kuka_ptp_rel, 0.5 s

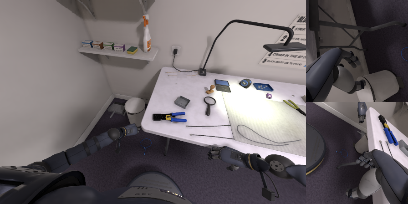R joints 43 93 -90 125 102 -21 -58, 289 -311 717, 0 0 -100, 42 91 0, 75, tips 15 2 124, 21 92 125, 4 92 125, -12 93 122, -28 94 108. L joints 4 44 -43 99 23 -28 -37, 458 223 581, 52 26 -81, -32 94 9, 40, tips 15 -19 124, 23 -74 125, 7 -74 125, -10 -40 66, -21 -39 59. Torso joints 614. Base. Head 9 49. Camera 127 12 1323, 65 10 -75, 15 -99 0

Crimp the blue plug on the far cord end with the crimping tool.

R: PTP_REL {A1 0.00, A2 0.01, A3 0.01, A4 0.02, A5 -0.05, A6 0.00, A7 0.06}
R: GRIP(75.1)
L: PTP_REL {A1 9.95, A2 -2.47, A3 -4.75, A4 -9.34, A5 22.62, A6 -4.22, A7 0.53}
L: GRIP(40.4)
